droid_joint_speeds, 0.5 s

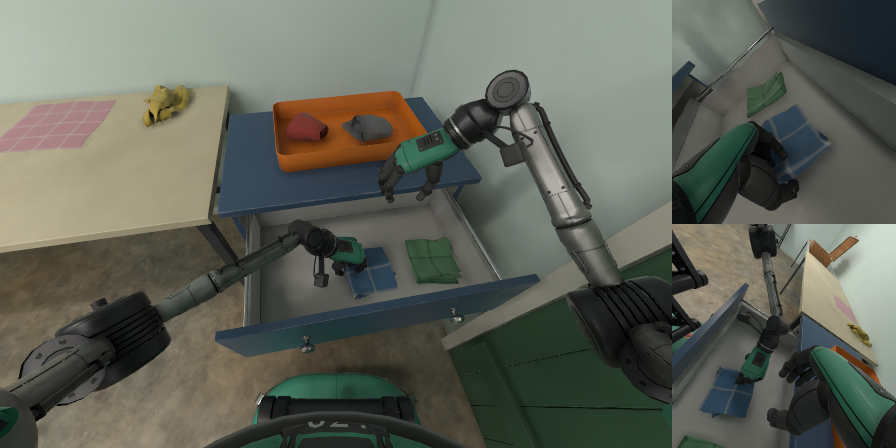R joints 45 30 -22 97 77 -99 -53, 490 -141 879, -1 1 -100, 0 100 1, 46, tips 15 17 125, 21 77 126, 4 77 125, -13 78 122, -28 79 109. L joints 41 19 -63 75 62 -49 -42, 447 -38 612, -1 0 -100, -19 98 0, 19, tips 15 -23 124, 15 -70 125, 6 -43 74, -10 -40 66, -22 -39 59. Torso joints 215. Base. Head 0 45. Camera 148 0 1253, 58 0 -81, 0 -100 0

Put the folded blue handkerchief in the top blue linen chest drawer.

[0.00, 0.00, 0.00, 0.00, 0.00, 0.00, 0.00, 0.52, 0.000, 0.000, 0.000, 0.000, 0.000, 0.000, 0.000, 0.000, 0.000, 0.000, 0.000, 0.000, 0.000, 0.000, 0.000, 0.00, -0.01, 0.00, -0.03, 0.01, 0.01, -0.02, 0.84, 0.000, -0.006, 0.000, 0.000, 0.009, 0.001, 0.000, 0.000, 0.000, 0.000, 0.000, 0.000, 0.000, 0.000, 0.000, 0.000, 0.000, 0.000, 0.000, 0.00, 0.00]
